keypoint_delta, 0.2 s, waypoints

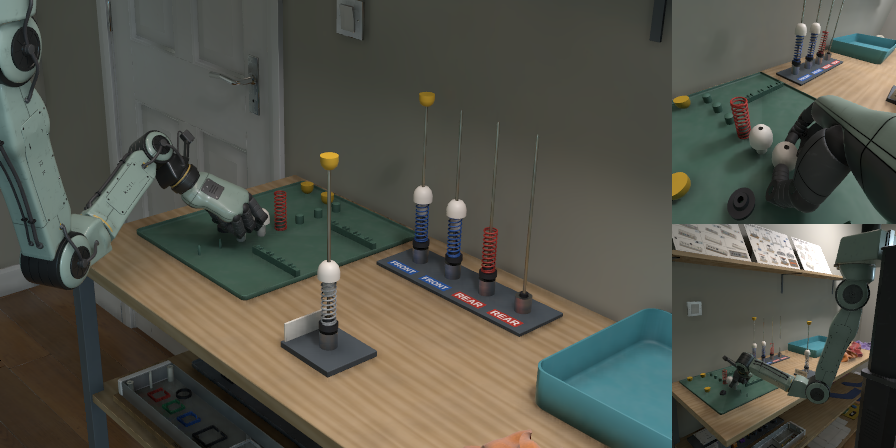R -191 911 2052, 22 87 45, 90 0 -43, 16, tips 23 31 128, 23 80 130, 8 52 86, -13 48 76. Base. Camera 947, 0 40 92, 100 -1 0

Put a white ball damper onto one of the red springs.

R501479500514500493487500506t500506499i501492498m500500496r500500497 B500500500
